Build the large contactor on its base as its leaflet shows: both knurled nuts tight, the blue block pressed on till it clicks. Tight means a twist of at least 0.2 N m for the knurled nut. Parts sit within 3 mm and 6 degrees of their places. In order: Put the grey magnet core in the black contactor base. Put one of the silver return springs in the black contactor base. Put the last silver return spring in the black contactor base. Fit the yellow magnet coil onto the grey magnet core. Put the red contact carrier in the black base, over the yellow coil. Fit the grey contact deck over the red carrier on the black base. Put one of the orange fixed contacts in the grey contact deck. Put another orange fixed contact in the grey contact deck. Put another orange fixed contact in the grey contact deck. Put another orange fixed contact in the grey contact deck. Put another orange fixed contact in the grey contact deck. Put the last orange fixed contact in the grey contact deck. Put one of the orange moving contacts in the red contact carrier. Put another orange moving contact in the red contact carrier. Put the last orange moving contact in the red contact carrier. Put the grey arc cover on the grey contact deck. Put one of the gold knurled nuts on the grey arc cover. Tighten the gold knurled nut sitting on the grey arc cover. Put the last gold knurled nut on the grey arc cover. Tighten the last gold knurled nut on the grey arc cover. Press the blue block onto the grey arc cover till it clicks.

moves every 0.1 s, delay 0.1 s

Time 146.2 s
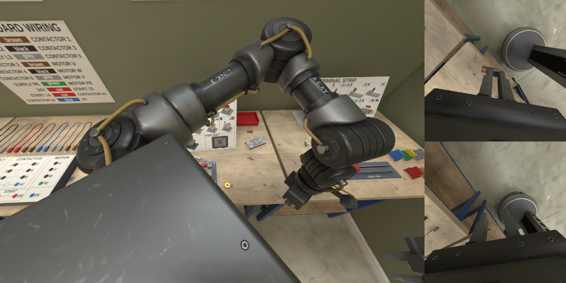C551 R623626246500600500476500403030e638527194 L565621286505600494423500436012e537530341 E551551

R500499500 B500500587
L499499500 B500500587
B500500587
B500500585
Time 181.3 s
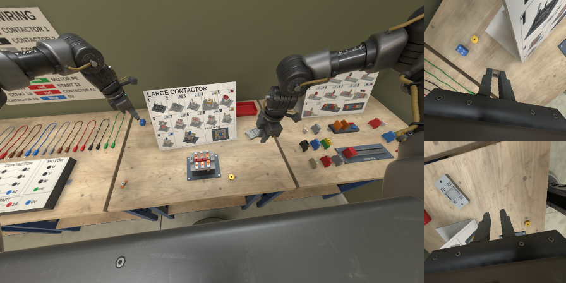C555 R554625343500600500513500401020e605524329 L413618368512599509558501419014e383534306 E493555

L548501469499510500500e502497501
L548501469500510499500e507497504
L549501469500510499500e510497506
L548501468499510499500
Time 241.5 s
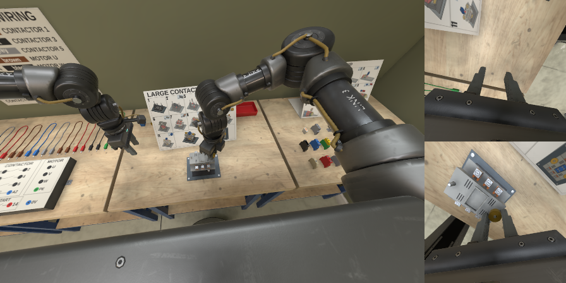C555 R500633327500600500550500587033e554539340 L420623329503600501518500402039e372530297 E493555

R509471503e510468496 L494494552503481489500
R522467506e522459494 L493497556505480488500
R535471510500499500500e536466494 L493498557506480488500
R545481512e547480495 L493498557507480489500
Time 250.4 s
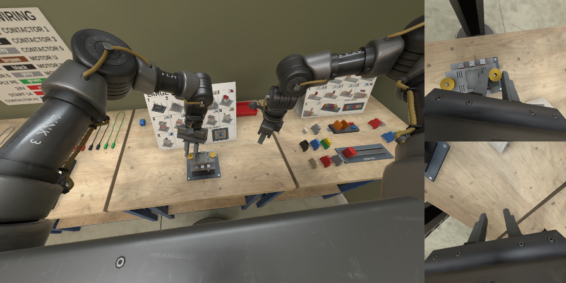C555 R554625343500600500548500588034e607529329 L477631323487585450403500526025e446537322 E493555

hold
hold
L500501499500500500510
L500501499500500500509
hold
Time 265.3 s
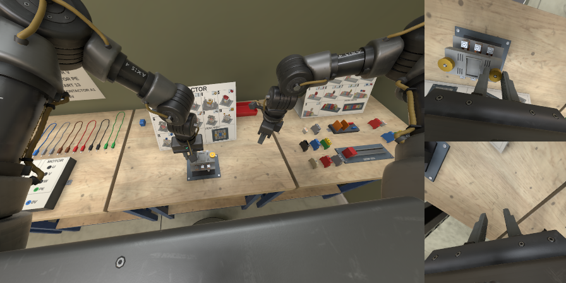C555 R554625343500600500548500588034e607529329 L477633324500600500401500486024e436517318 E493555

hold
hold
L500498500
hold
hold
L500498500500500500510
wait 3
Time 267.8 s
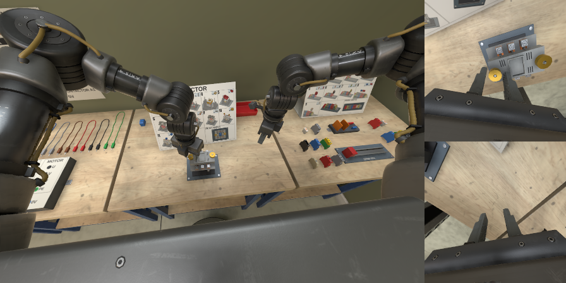C555 R554625343500600500548500588034e607529329 L477633324500600500596500472034e426529321 E493555

L500500500500443500500e497507501
L500500500500443500500
L500500500500444500500
L500500500500444500500
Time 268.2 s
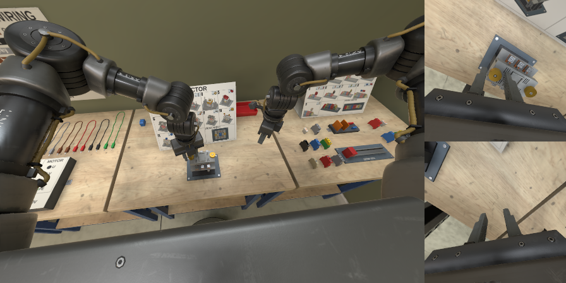C555 R554625343500600500548500588034e607529329 L477633324500600500587500550034e425533322 E493555

L500500500500444500500e496508501
L500500500500444500500
L500500500500444500500
L500500500500443500500e498506500
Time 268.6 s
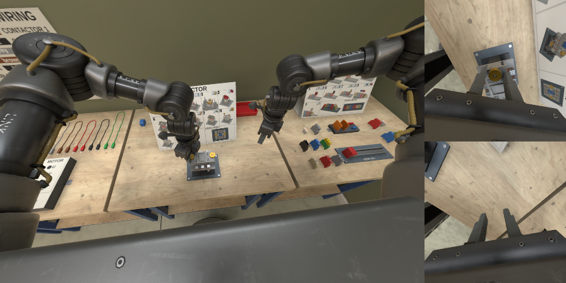C555 R554625343500600500548500588034e607529329 L477633324500600500524500597034e423537322 E493555

L500500500500444500500e500497500
L500500499500444500500e502495500
L500499500500456500500
L500500499500476500500
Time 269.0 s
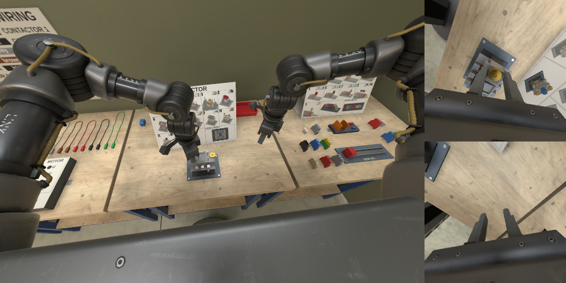C555 R554625343500600500548500588034e607529329 L477633324500600500448500586034e423537322 E493555

hold
hold
hold
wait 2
L500501500
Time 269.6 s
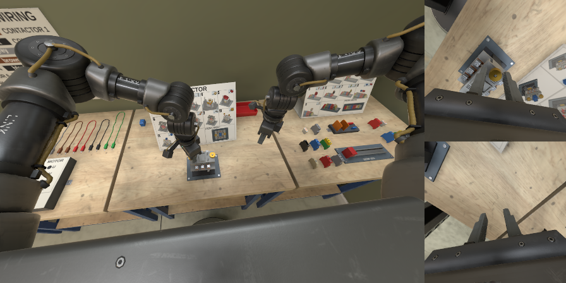C555 R554625343500600500548500588034e607529329 L477633324500600500438500579034e423538322 E493555

hold
hold
hold
L500500500500500500480
hold
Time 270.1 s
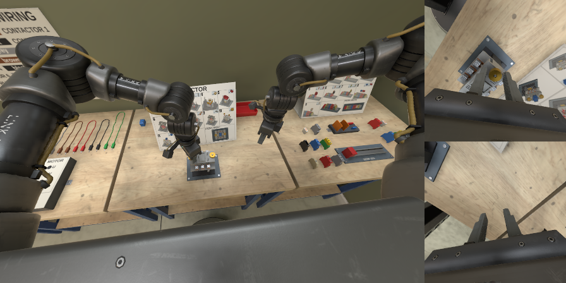C555 R554625343500600500548500588034e607529329 L478633324500600500438500579034e423538322 E493555

hold
hold
hold
hold
L499500500500512500500
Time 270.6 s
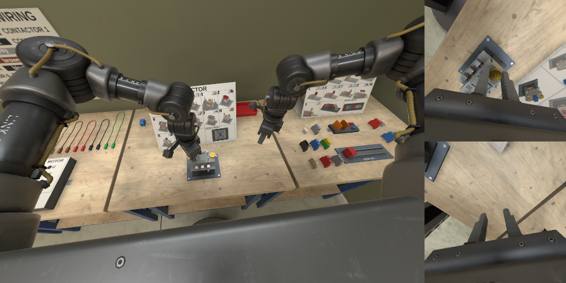C555 R554625343500600500548500588034e607529329 L478633324500600500438500579024e423538322 E493555

L499500500500534500500
L499500500500550500500e503490499
L499499500500556500500
L499499500500557500500
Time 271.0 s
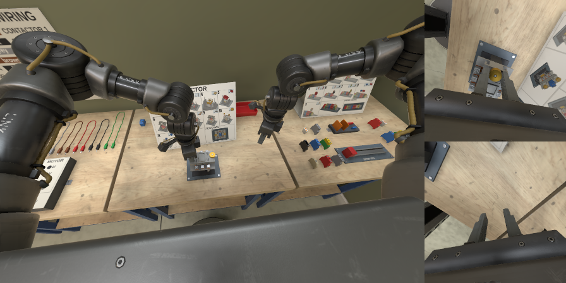C555 R554625343500600500548500588034e607529329 L477633324500600500494500600024e424535322 E493555

L499499500500556500500
L499499500500557500500e504489499
L499499500500557500500
L499499500500556500500
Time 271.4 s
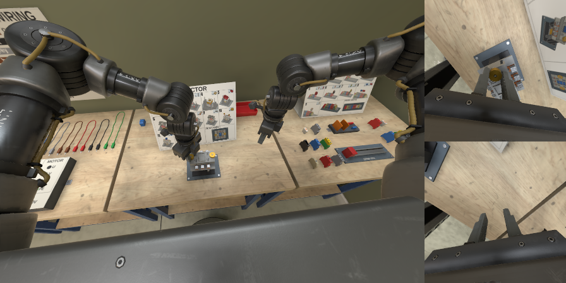C555 R554625343500600500548500588034e607529329 L477633324500600500568500574024e425532322 E493555

L499499500500557500500e506489498
L499499500500557500500
L500499500500556500500
L500499500501556500500
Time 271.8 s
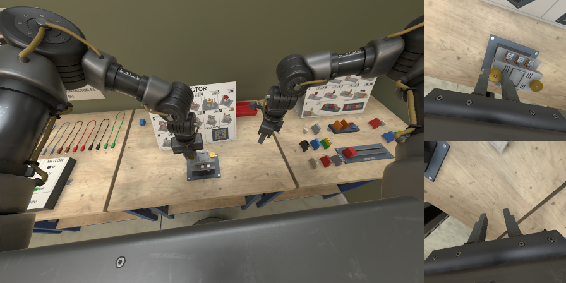C555 R554625343500600500548500588034e607529329 L477633324500600500599500512024e427528321 E493555

L500499500501556500500e508488498
L500499500500557500500
L500499500500556500500
L500499500500557500500
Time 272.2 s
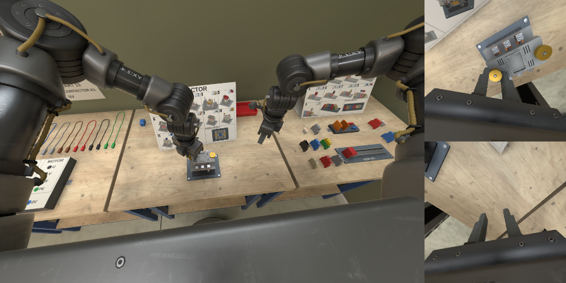C555 R554625343500600500548500588034e607529329 L477633324500600500577500437024e429525321 E493555

L500499500500556500500e508489497
L500499500500556500500
L500499500500556500500
L500499500500557500500
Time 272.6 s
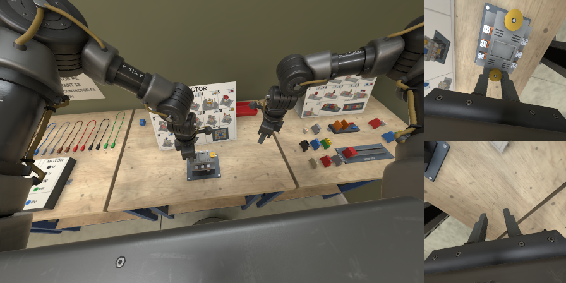C555 R554625343500600500548500588034e607528329 L477633324500600500498500400024e433520319 E493555

L500499500500556500500e500499500
L500499500500557500500
L500499500500556500500
L500499500500556500500
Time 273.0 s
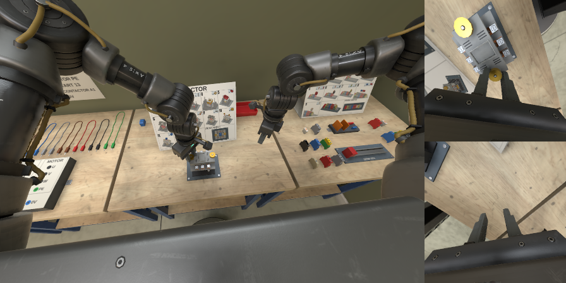C555 R554625343500600500548500588034e607529329 L478633324500600500427500432024e434519319 E493555

L500499500500557500500
L500499499500545500500
L500499499500524500500
hold
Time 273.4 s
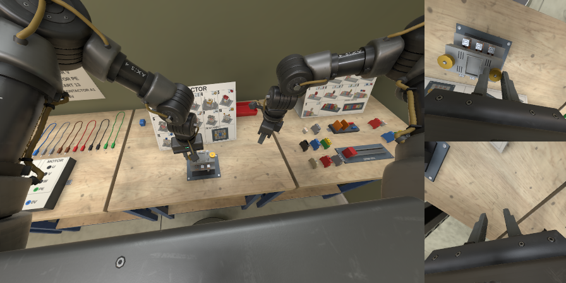C555 R554625343500600500548500588034e607529329 L477633324500600500401500484024e436517318 E493555

hold
hold
L500499499500500500510
hold
hold
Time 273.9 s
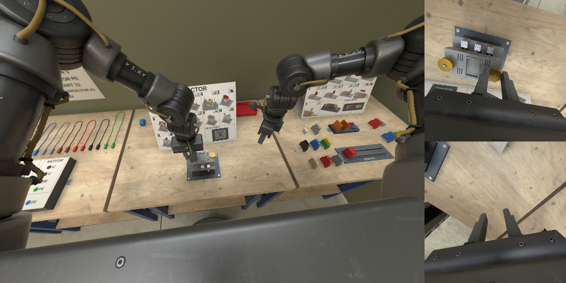C555 R554625343500600499548500588034e607529329 L477633324500600500401500487024e436517318 E493555

hold
L500500501500488500500
L500500501500466500500e496503501
L500500500500450500500
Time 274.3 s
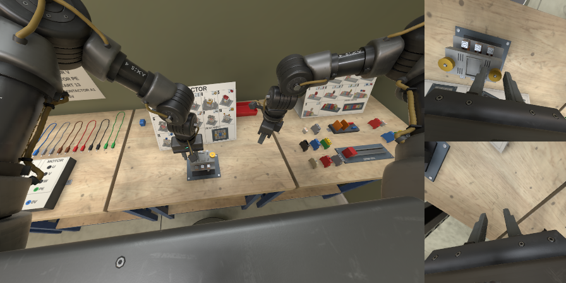C555 R554625343500600500548500588034e607529329 L477633324500600500403500475034e435518319 E493555

L499500499500444500500
L500500500500444500500e491508503
L500500500500443500500
L500500500500444500500
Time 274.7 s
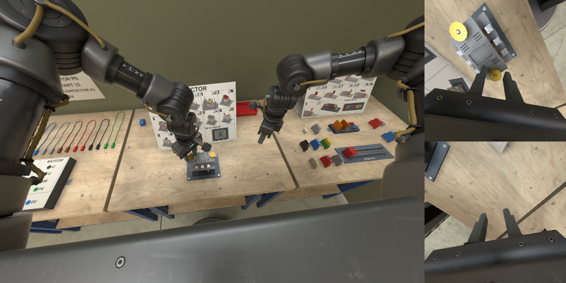C555 R554625343500600500548500588034e607529329 L477633324500600500441500419034e433520319 E493555

L500500499500444500500e493508502
L499500500500444500500
L500499500500443500500
L500500500501443500500e494509502
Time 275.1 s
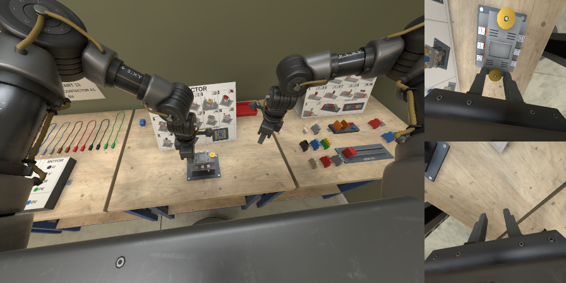C555 R554625343500600500548500588034e607529329 L477633324500600500526499404034e429525320 E493555

L500500499500443500500
L500500499500443500500
L500500500500444500500e497507501
L500500500500444500500
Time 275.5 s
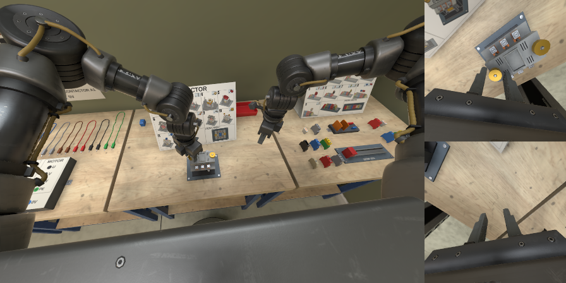C555 R554625343500600500548500588034e607529329 L477633324500600500583500444034e427528321 E493555

L500499500500443500500
L500500500500443500500
L500500500500443500500e497508501
L500500500500444500500
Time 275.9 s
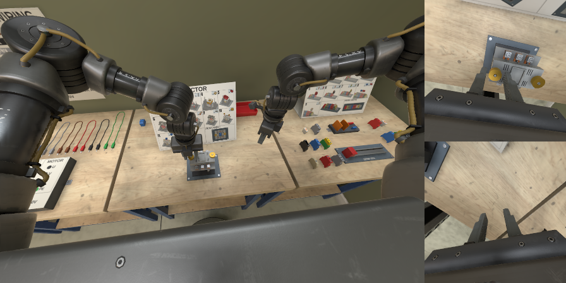C555 R554625343500600500548500588034e607529329 L477633324500600500598500522034e425532322 E493555

L500500499499444500500
L500500500499444500500
L500500500500444500500e497508501
L500500500500443500500
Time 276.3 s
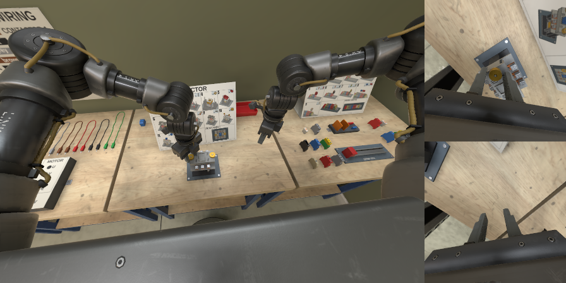C555 R554625343500600500548500588034e607529329 L477633324500600500553500585034e423536322 E493555

L499500500500443500500
L500500500500444500500e499505500
L500500499500444500500e505494499
L501500500500456500500
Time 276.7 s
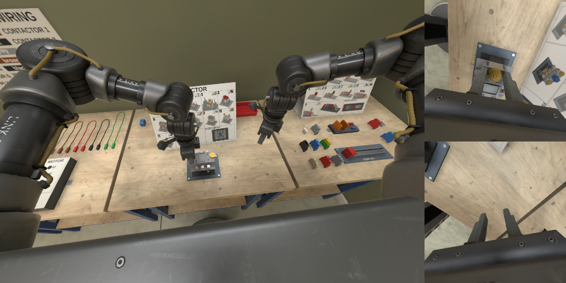C555 R554625343500600500548500588034e607529329 L477633324500600500474500597034e422539322 E493555

L500500500500476500500
hold
hold
L499500500500501500480
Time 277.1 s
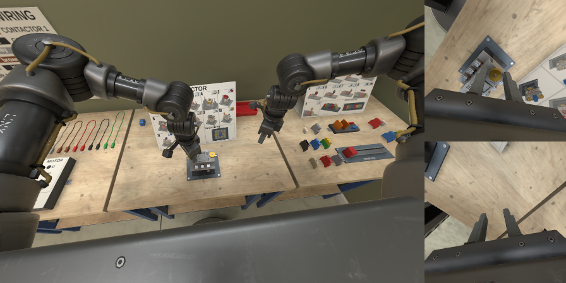C555 R554624343500600500548500588034e607528329 L477632324500600500438500579034e423537322 E493555

hold
hold
L500499500
L500499500500503500500
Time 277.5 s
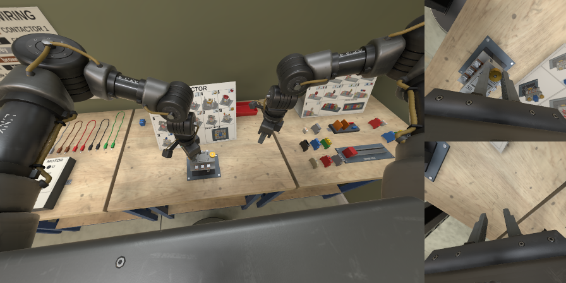C555 R554624343500600500548500588034e607528329 L477633324500600500439500579025e422537322 E493555

L500499500500522500500e502494500
L500499500500543500500
L500499500500554500500
L500499500500556500500e504489499
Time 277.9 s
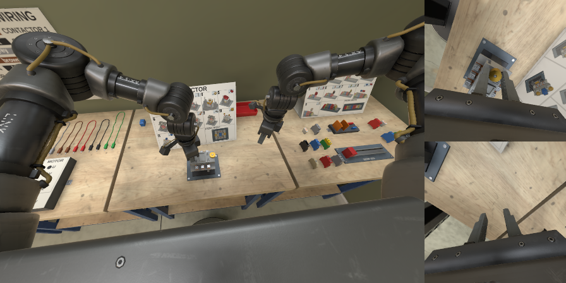C555 R554625343500600500548500588034e607529329 L477633324500600500465500594024e423536322 E493555

L500499500500556500500
L500499500500556500500
L500499500500556500500
L500499500500557500500e507488498
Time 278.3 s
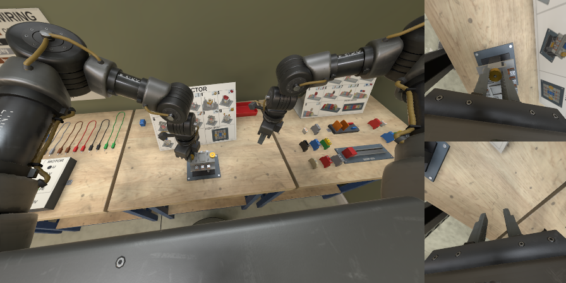C555 R554625343500600500548500588034e607529329 L477633324500600500542500591024e425533322 E493555

L500499500500557500500
L500499499501558500500
L500499499501557500500
L500499499500556500500e507489498
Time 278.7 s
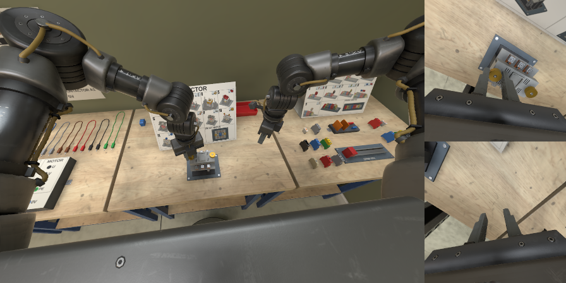C555 R554625343500600500548500588034e607528329 L477633324500600500595500531024e427528321 E493555

L500499499500556500500
L500499499500557500500
L500499499500557500500
L500499499500557500500e507490498
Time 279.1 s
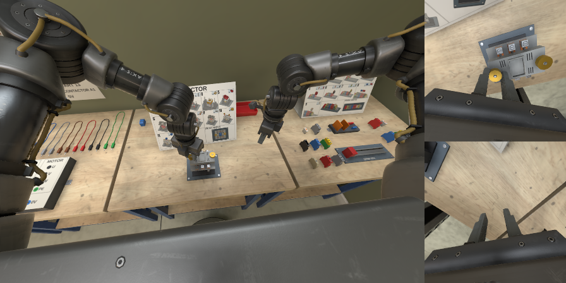C555 R554625343500600500548500588034e607528329 L477633324500600500583500445024e430524320 E493555

L499499500500557500500
L499499500500557500500
L499499500500556500500e508489497
L499499500500557500500e504494498
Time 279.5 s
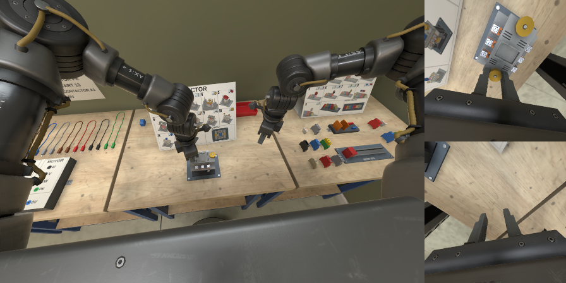C555 R554625343500600500548500588034e607529329 L477633324500600500528500404024e432522320 E493555

L499499500500557500500e499500500
L499499500500557500500
L499499500500557500500e500499500
L499498500501557500500e499501500
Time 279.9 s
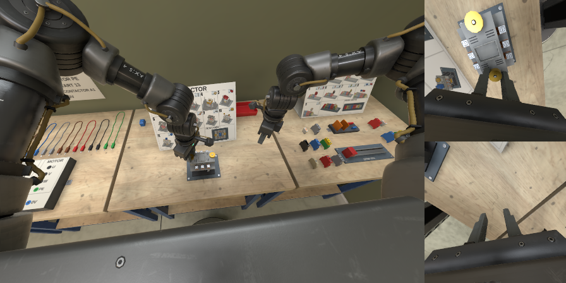C555 R554625343500600500548500588034e607529329 L477633323500600500450500414024e433520319 E493555

L499498500501557500500
L500498500500553500500
L500498500500534500500
L500498500500514500500
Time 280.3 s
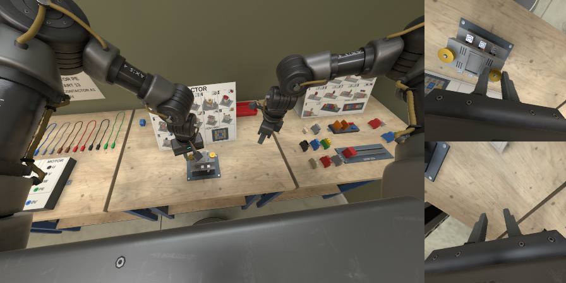C555 R554625343500600500548500588034e607529329 L477633323500600500402500482024e434519319 E493555

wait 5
L500497501
hold
hold
L500496501501500500510
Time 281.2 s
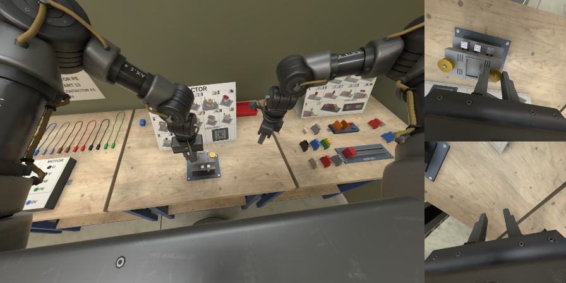C555 R554625343500600500548500588034e607529329 L478633323500600500401500487024e434519319 E493555

hold
hold
hold
L499501499500488500500
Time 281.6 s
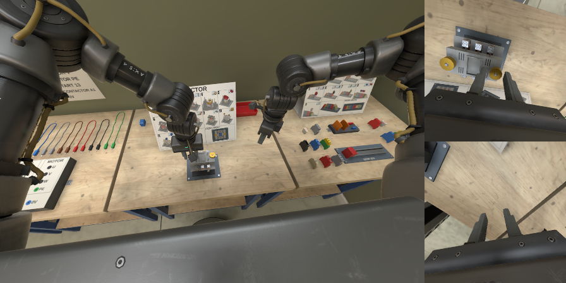C555 R554625343500600500548500588034e607529329 L478632324500600500401500487034e434518319 E493555

L499501499500467500500
L500500500499450500500
L501500500500444499500e493508502
L500500499500443500500
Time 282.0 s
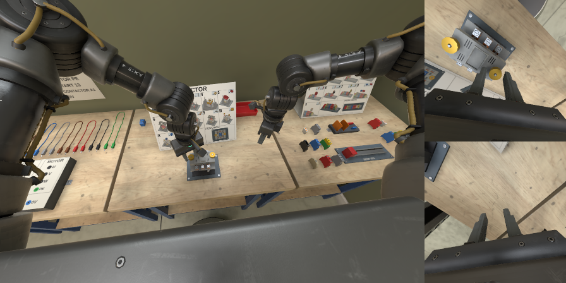C555 R554625343500600500548500588034e607529329 L478633324500600500426500433034e432521320 E493555

L500500499500444500500
L500500500500443500500
L500500500500443500500e494509502
L500500500500444500500
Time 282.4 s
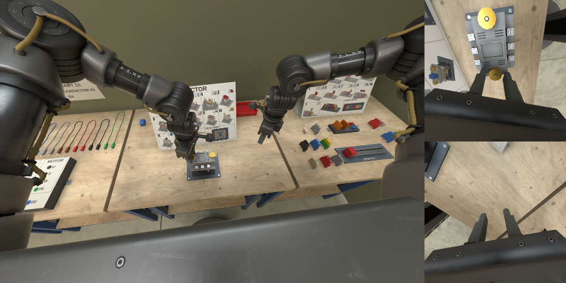C555 R554625343500600500548500588034e607529329 L477632324500600500487500401034e429524320 E493555

L500500500500444500500e497506501
L500500500500444500500
L500500500500443500500
L500500499500444500500
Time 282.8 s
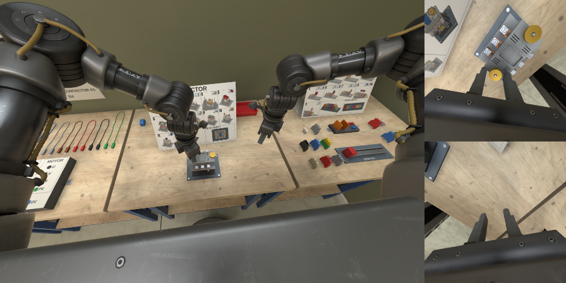C555 R554625343500600500548500588034e607529329 L477632324500600500562500422034e427527321 E493555

L499500499500443500500
L500500500500444500500e497507501
L500500500500444500500
L500499500500443500500
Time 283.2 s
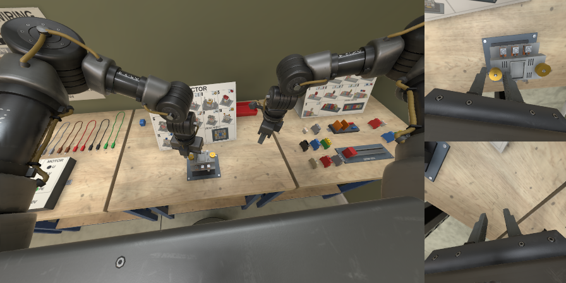C555 R554625343500600500548500588034e607529329 L478633324500600500600500490034e425531321 E493555

L500500500500443500500
L500500500500444500500
L500500500500444501500e499506501
L500500500500443500500
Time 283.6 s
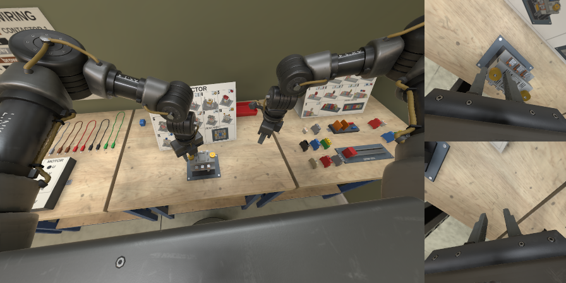C555 R554625343500600500548500588034e607529329 L478632324501600500576500565034e423535322 E493555

L500500500500443500500
L500500500500444500500e500501500
L500500499500444500500e502495500
L500500499500443500500
